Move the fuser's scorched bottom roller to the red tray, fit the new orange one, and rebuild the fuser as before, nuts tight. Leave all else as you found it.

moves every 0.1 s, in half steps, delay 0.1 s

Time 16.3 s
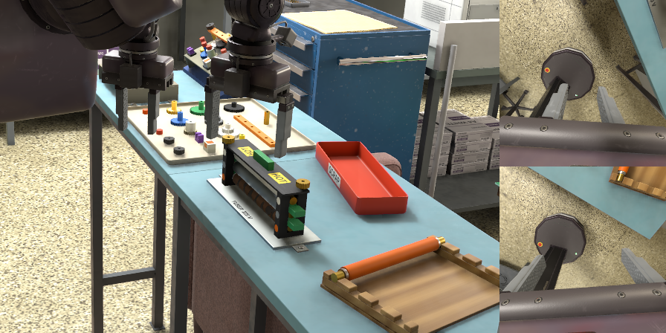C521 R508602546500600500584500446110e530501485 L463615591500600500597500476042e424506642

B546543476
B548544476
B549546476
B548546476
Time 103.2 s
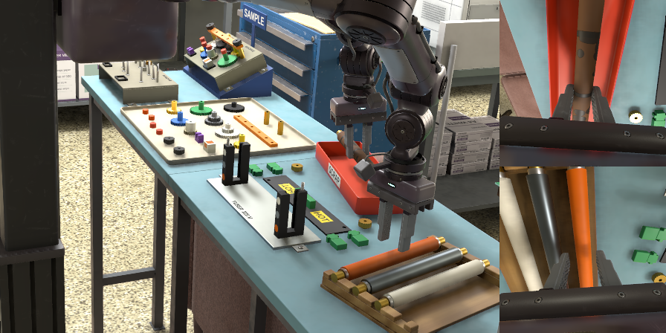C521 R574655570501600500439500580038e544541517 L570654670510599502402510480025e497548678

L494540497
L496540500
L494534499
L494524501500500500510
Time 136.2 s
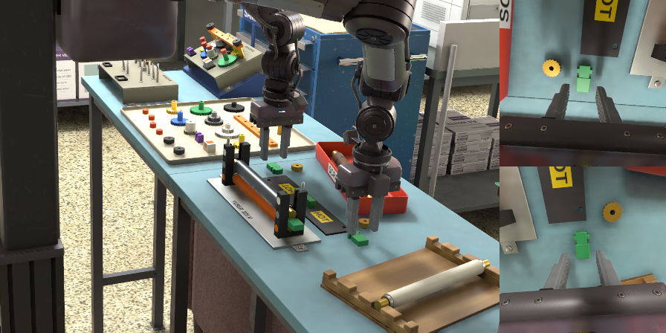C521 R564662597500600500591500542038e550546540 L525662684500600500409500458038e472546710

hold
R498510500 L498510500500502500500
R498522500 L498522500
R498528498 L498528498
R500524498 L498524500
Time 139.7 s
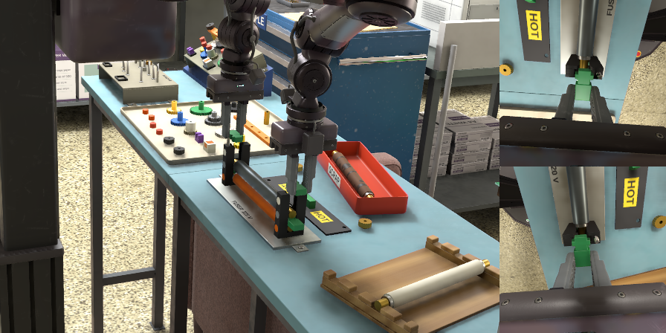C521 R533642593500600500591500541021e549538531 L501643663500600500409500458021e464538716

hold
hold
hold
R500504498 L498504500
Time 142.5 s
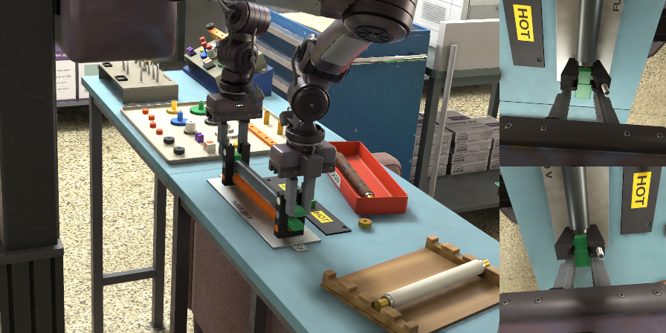C521 R533653593500600500591500541031e549544533 L501653663500600500409500458038e466544714

hold
hold
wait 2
R496480500 L498480498
R498456498 L498458500e495476506
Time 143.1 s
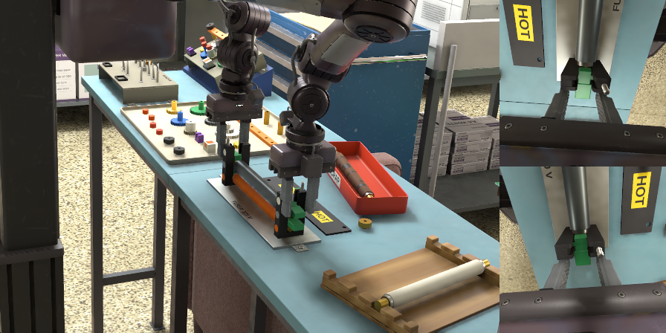C521 R533651593500600500591500541038e549543532 L501651663500600500409500459038e465543715

R505432492e498458480 L496436502e491462509
R516418486500494500500e493450469 L493426505e485458512
R535440469500466500500e487460454 L491444513
R557470454500436500500e481472446 L488472521
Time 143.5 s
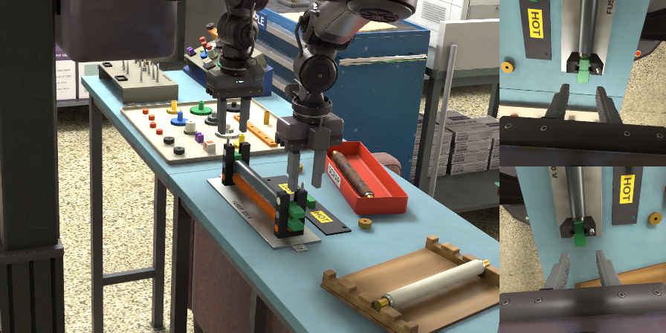C521 R536638591500600500589500546038e548536528 L501639664500600500409500459038e463537717

R572490441500424500500e479476450 L492490515
R583498434500420498500
R586500430500418498500e475500449
R586500430500418500500e478506460
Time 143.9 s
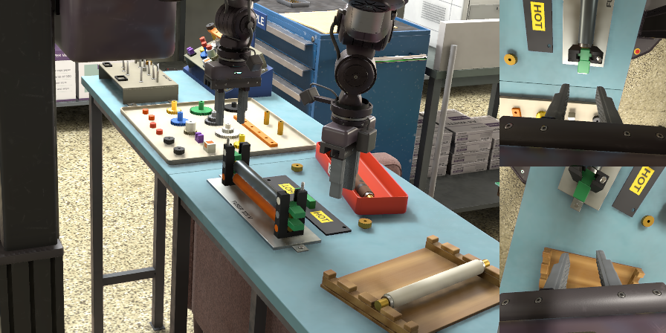C521 R555636576500600501542499591038e542531512 L500637667500600500409500458038e459534718

R583500432498418500500e485504472
R583498432498418498500e488506479
R581498434500418498500
R581502436500418498500
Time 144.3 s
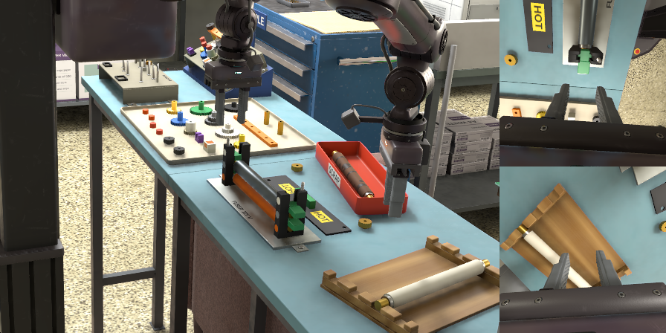C521 R572636563500600500490500599038e539531507 L500637666500600500409500458038e459534718

R572512445500424498500
R557528456500434498500e512516519
R535558471498460500500e518532524 Le502502502
R516578484e523540535
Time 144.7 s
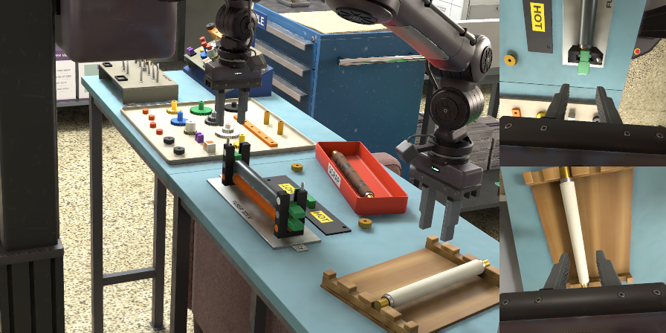C521 R588643551499600500440499580038e540534509 L500637666500600500409500458038e459535718

R505570494500498498500
R498546500
R496522500
hold
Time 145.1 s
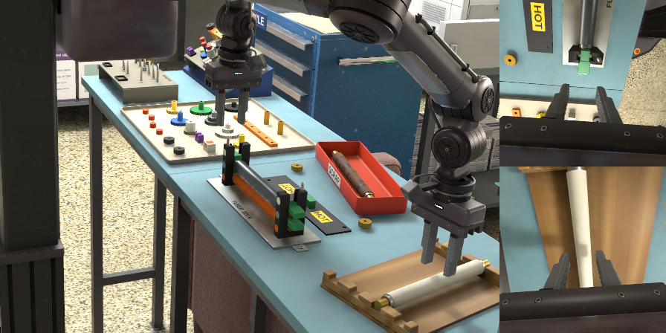C521 R589655550500600501439499579038e542539513 L500637666500600500409500459038e459534718

hold
hold
R498498502
hold
R498498502
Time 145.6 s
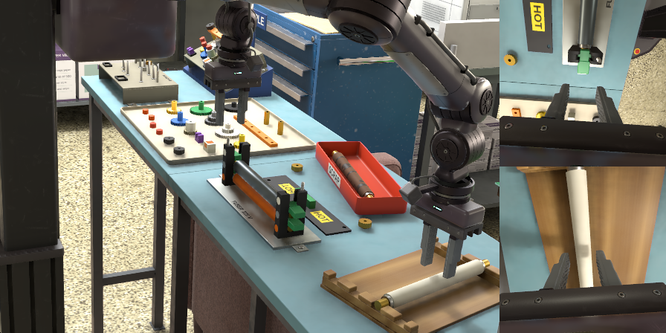C521 R589655550500600501439500580038e542540513 L500637666500600500409500458038e459534718

R498498504
hold
hold
hold
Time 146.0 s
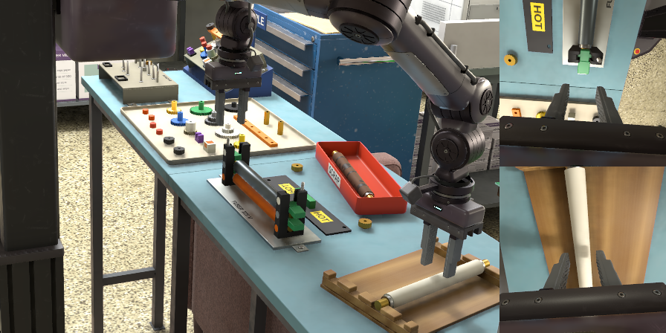C521 R589655551500600501439500580038e542540513 L500637666500600500409500458038e459534718

R496508498
R496520498
R496526500498498500500
R496526502
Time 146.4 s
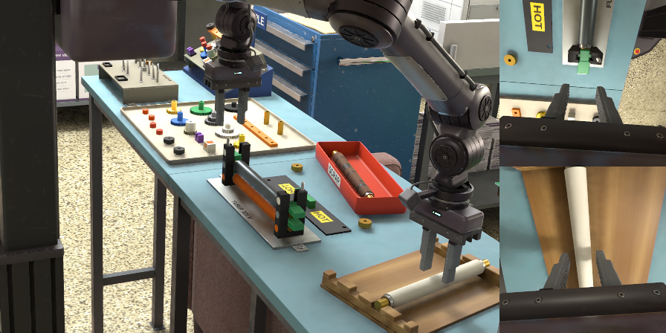C521 R589659550500600500439500579038e543542515 L500637666500600500409500458038e459534718

R498524500500500500500
R496522500
R496512500
hold
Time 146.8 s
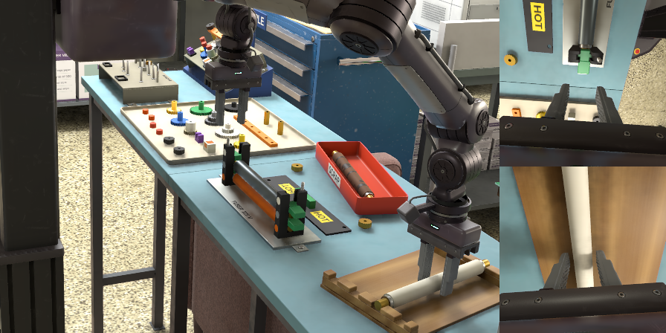C521 R589664550500600500439500579038e543544516 L500637666500600500409500459038e459534718

hold
R498498502500500500479
hold
hold
hold
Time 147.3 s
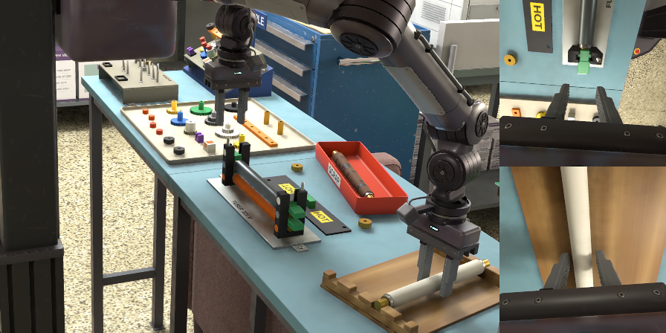C521 R589664551500600500439500579031e543544517 L500637666500600500409500458038e459534718

hold
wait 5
R496496498
hold
hold
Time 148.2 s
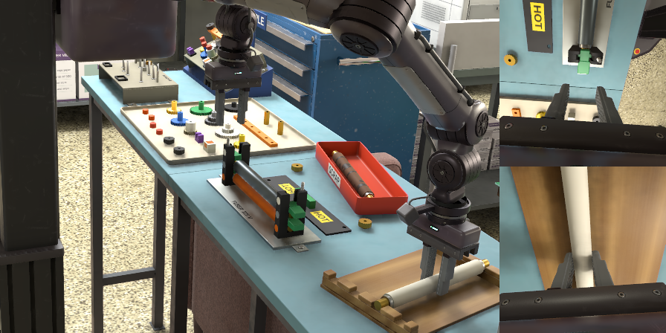C521 R588664550500600500439500579025e543544516 L500637666500600500409500458038e459534718

hold
R498478500
R498456500
R496428502
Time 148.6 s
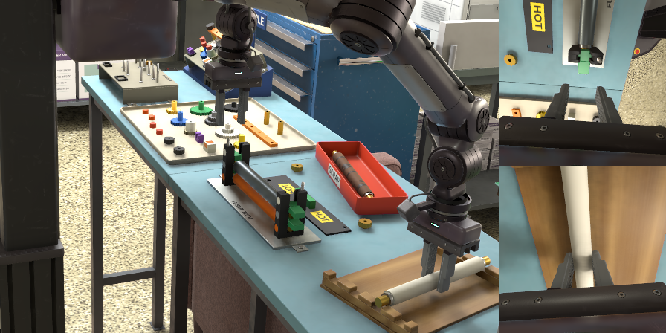C521 R589660550500600500439500579025e543542514 L500637666500600500409500458038e459534718

R491408505
R480402518
R466408533500504500500
R453430549500528500500
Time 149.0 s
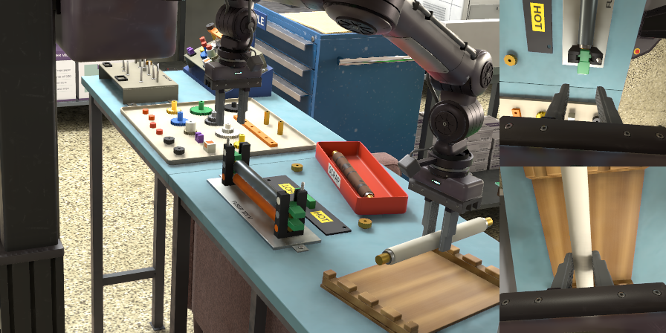C521 R585640554500600500440500580025e539534507 L500637666500600500409500458038e459534718

R443454563500552500500e503486508
R434476572500558502500e514494524
R430490577500558502500e519504532
R425498581500556500500e522504536
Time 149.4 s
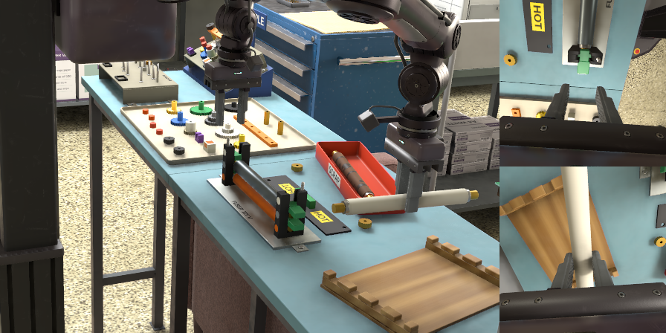C521 R571634569500600500477500597025e540533509 L500637666500600500409500458038e459535718

R423498581500554500500
R426498579500552500500
R426498579500552500500
R426498579502554500500
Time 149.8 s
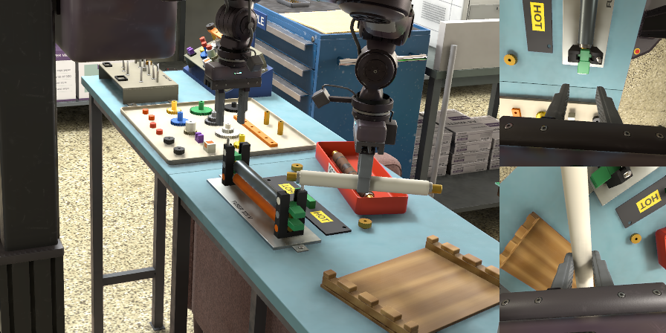C521 R557634584500600500512500599025e544534516 L500637666500600500409500458038e459534718

R426498579502554500500
R428498579500552500500e524512579
R428498579500552502500e519512586
R426498579500552502500e514502594
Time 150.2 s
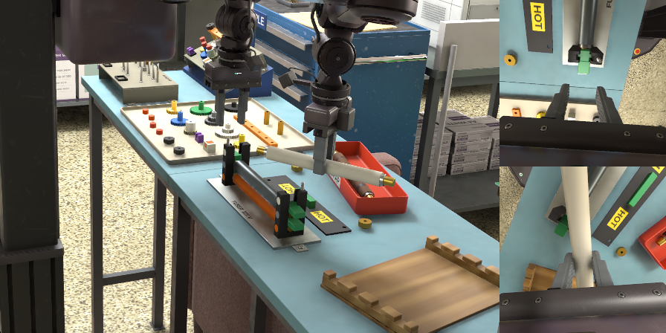C521 R539634604500600500554500584025e550538536 L500637666500600500409500458038e459535718

R426498579500554500500e510492600
R428498577500554500500e501488607
R428498575502552500500e492502600
R439512564502544500500e487520583
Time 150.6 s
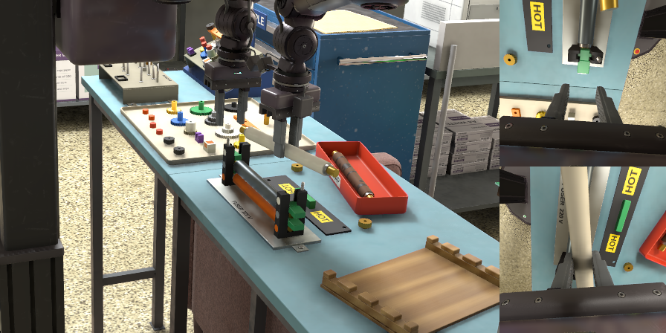C521 R525633619500600500580500560025e550537553 L500637667500600500409500458038e459535718

R451530547502534500500
R473534523500520500500 L498498496
R493532505
R498522496
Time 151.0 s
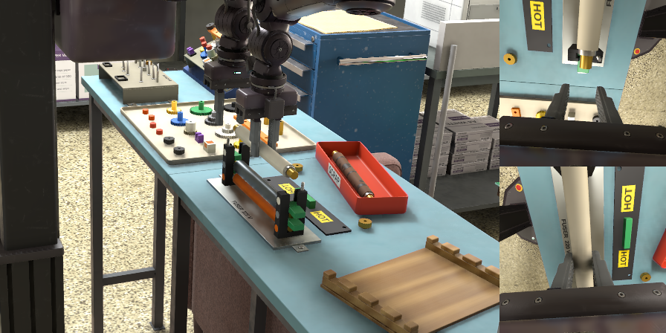C521 R517641628500600499591500542025e547543568 L499637667500600500409500458038e459534718

R500504496502500500500
R498498498
hold
R498498498
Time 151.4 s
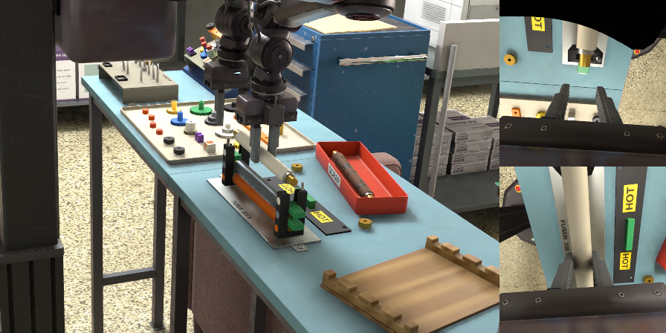C521 R517642628500600500591500542025e547544568 L499637666500600500409500459038e459534718

hold
R500498496
R501498494
hold
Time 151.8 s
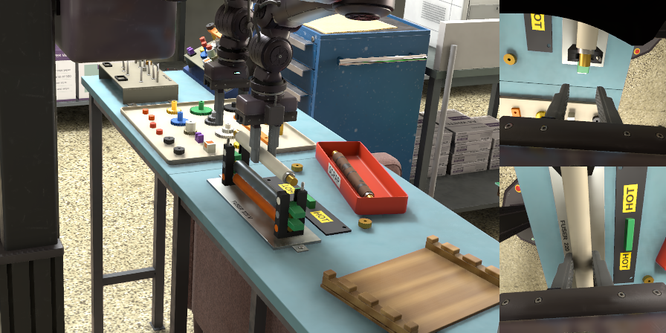C521 R517642628500600500591500542025e548544568 L499637667500600500409500458038e459534718

hold
hold
R498504500506500503500
R496508502512500505500
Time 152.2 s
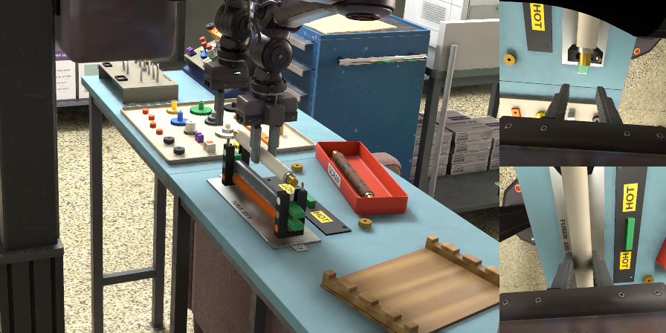C521 R517642628499600502591500542025e548544566 L499637667500600500409500458038e459534718

R496514500510500503500
R500516498506500501500
R501516494
R501514492
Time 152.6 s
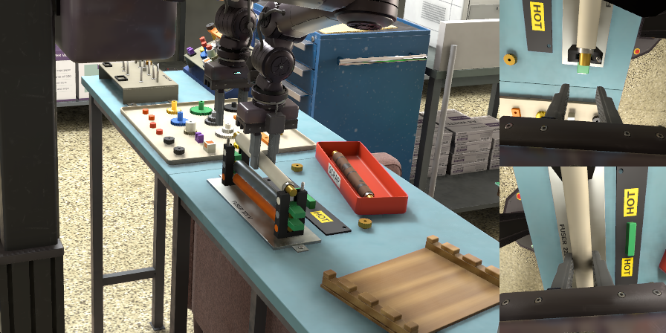C521 R517646628498600507591499542025e548547563 L499637666500600500409500458038e459534718

R501512494496500500500
R501510494494500497500
R498508496496500498500
R498506500
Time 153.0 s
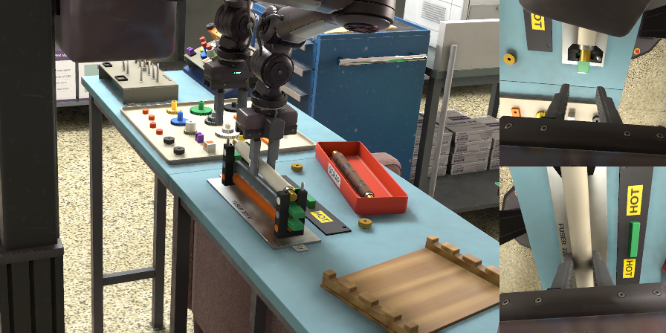C521 R517649628499600504591500542025e548548565 L499637667500600500409500458038e459534718

R498506502498500500500
R498508500
R499506494
R501502492498500498500
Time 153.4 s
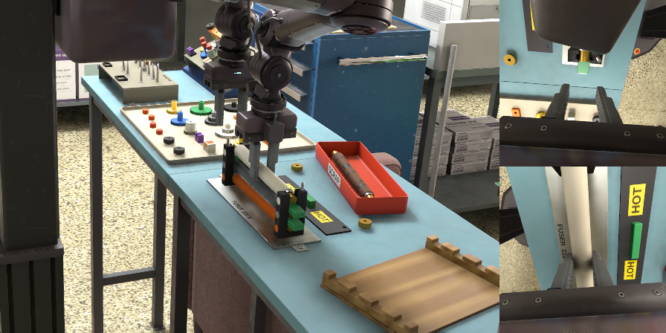C521 R517650628499600503591500542025e547549567 L499637667500600500409500459038e459534718

R501502494496500498500
R501504494496500498514
hold
R500500496498500500500
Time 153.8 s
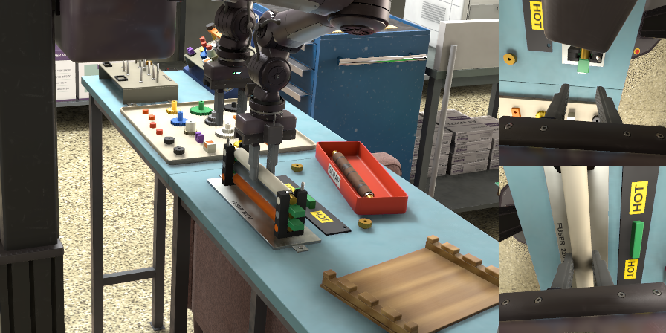C521 R517651628500600500591500542025e547550568 L499637667500600500409500458038e459534718

hold
hold
R498498498
hold
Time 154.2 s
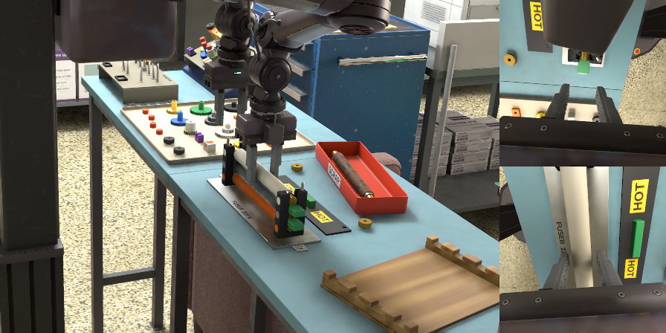C521 R517651627500600500591500542039e546550568 L499637667500600500409500459038e459534718

hold
hold
R498484498
R498466496
R501446492e507466493
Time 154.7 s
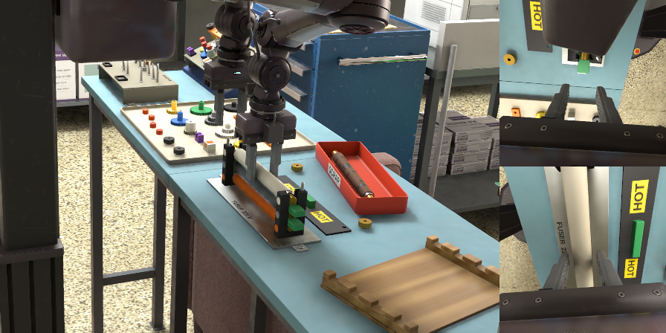C521 R517650628500600500591500542039e547549568 L499637667500600500409500459038e459535718

R504434484e510456483 L500498496
R514444461 L513494487
R527466432 L531490475500500500496
R535486417 L555492457
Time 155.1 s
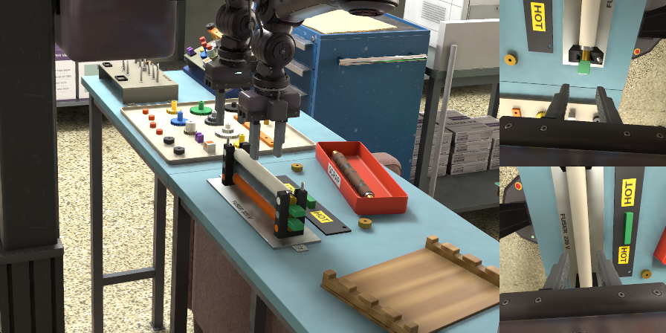C521 R519637622500600500591500542039e550540558 L501636665500600500409500458038e463534717

R537498411 L574496443
R537502411 L583498436
R535502415 L585498434500500498500
R530502423500502500500e487488416 L583500436e571502431
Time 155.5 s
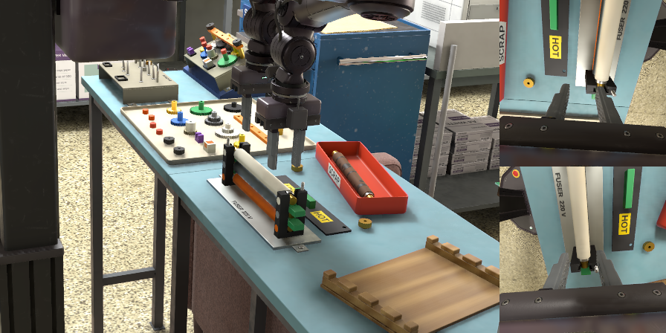C521 R528636603500600500591500542039e550538537 L518636653499600500409499459034e480536705

R527502432e483488428 L581506440
R521500450e486494444 L574530447
R511500467e489496467 L561558456
R505498486 L537580474
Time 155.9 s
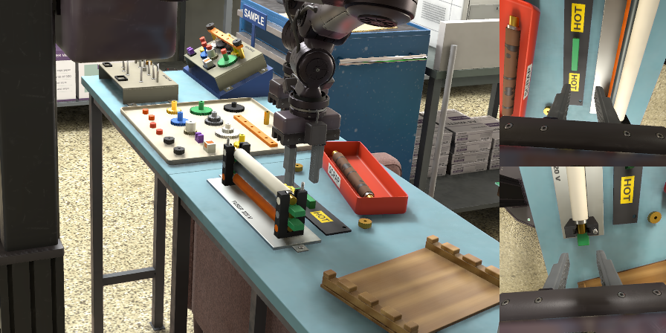C521 R534637590500600500591500541039e547536524 L536641641500600500409500458034e493540688

R500498498 L515586491
L502570502
L496548504
L496522502
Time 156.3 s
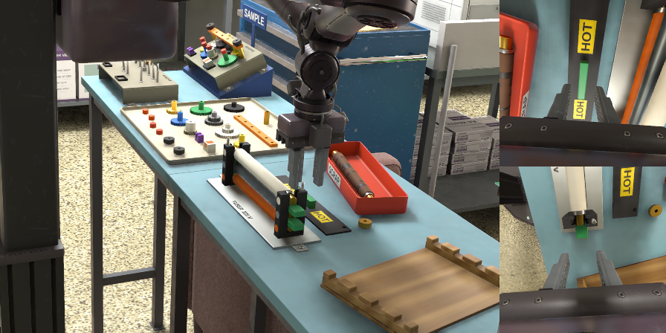C521 R535637589500600500591500541039e547536523 L540657638500600500409500458034e494550682

L496506500
hold
hold
hold
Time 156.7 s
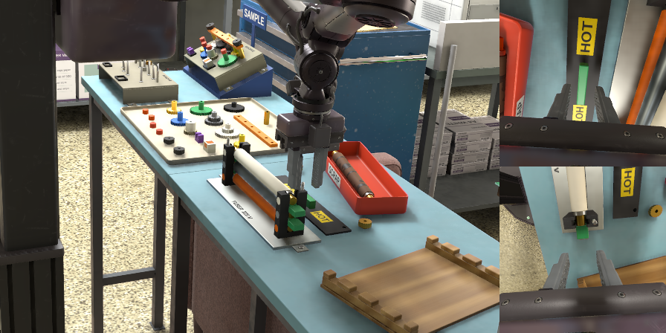C521 R535637588500600500591500541039e547536523 L540659638500600500409500459034e494551682

hold
R496498504
R493498505 L496496504
hold
